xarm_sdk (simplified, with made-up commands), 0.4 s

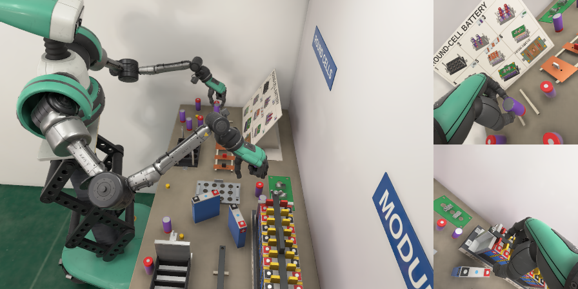R 568 -402 1085, 0 -8 -100, 98 -22 2, 37, tips 15 11 125, 16 82 126, 6 44 74, -10 40 66, -21 39 60. L 592 226 930, 1 0 -100, -91 41 -1, 13, tips 15 -27 124, 15 -64 125, 6 -44 67, -9 -40 59, -21 -40 54. Base. Camera 322 -1040 1785, 16 74 -65, 98 -20 1
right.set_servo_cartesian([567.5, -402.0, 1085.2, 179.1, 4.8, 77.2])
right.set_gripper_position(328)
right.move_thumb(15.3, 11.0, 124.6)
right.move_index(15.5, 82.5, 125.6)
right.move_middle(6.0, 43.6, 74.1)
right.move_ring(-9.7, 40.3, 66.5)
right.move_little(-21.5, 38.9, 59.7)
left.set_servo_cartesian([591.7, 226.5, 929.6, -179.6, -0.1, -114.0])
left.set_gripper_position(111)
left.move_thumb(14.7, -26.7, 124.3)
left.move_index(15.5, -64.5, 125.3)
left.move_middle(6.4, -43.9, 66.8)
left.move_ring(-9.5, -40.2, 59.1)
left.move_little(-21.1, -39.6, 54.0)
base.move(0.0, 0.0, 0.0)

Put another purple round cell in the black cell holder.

right.set_servo_cartesian([623.2, -351.6, 1019.8, 178.6, 10.5, 92.5])
right.set_gripper_position(185)
right.move_thumb(15.8, 25.0, 122.6)
right.move_index(16.0, 66.1, 123.2)
right.move_middle(6.0, 43.6, 72.2)
right.move_ring(-9.7, 40.3, 64.1)
right.move_little(-20.6, 38.9, 58.3)
left.set_servo_cartesian([521.2, 150.2, 961.8, -179.9, -0.4, -127.2])
left.set_gripper_position(1)
left.move_thumb(16.9, -44.8, 119.2)
left.move_index(17.8, -48.0, 119.6)
left.move_middle(6.4, -45.0, 63.4)
left.move_ring(-10.0, -41.5, 56.8)
left.move_little(-21.3, -41.1, 51.3)
base.move(0.1, 0.1, 0.0)
